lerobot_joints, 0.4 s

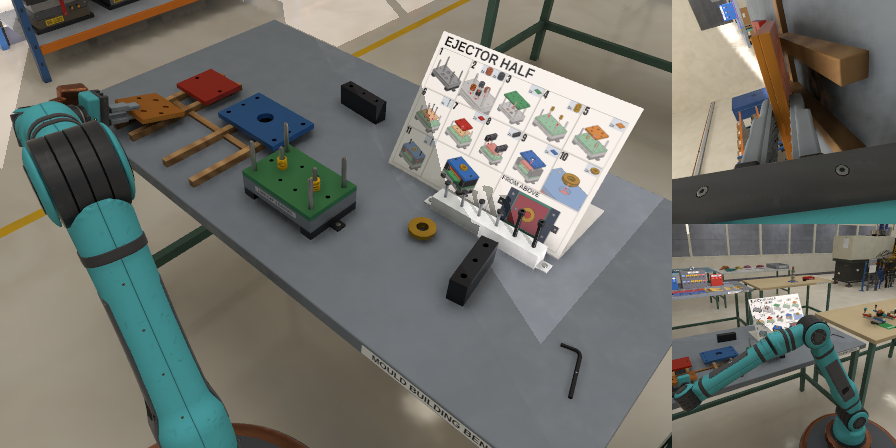R joints -94 23 94 -82 73 25, 216 842 48, 93 26 -26, -25 -7 -97, 12. Base. Camera 25 -404 793, 38 62 -69, 86 -51 1
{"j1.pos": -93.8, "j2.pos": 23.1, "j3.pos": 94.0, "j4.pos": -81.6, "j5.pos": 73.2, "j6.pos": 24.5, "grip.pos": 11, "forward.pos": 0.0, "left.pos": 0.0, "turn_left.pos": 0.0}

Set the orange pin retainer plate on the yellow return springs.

{"j1.pos": -93.8, "j2.pos": 22.1, "j3.pos": 94.1, "j4.pos": -81.6, "j5.pos": 73.4, "j6.pos": 23.7, "grip.pos": 0, "forward.pos": 0.0, "left.pos": 0.1, "turn_left.pos": 0.0}
